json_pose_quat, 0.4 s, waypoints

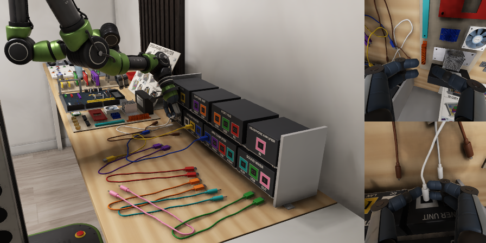R 562 -42 828, 19 4 -98, -1 100 4, 8, tips 0 -13 130, 12 11 131, -12 13 131. L 409 160 924, 17 -25 -95, 5 97 -24, 23, tips 0 21 129, 12 -19 130, -12 -19 131. Base. Camera 51 -1211 1305, 39 85 -36, 91 -42 0
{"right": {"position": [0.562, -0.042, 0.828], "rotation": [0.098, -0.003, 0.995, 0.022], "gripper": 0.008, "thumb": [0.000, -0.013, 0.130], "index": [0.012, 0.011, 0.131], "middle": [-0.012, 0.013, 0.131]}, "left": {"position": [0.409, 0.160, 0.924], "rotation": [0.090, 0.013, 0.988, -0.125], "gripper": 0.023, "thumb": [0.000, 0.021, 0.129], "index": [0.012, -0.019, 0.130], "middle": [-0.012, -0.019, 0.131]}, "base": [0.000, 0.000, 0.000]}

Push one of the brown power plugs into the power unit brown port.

{"right": {"position": [0.562, -0.042, 0.827], "gripper": 0.000, "thumb": [0.000, -0.004, 0.124], "index": [0.012, 0.005, 0.128], "middle": [-0.012, 0.005, 0.128]}, "left": {"rotation": [0.089, 0.013, 0.988, -0.125], "index": [0.012, -0.020, 0.130]}}
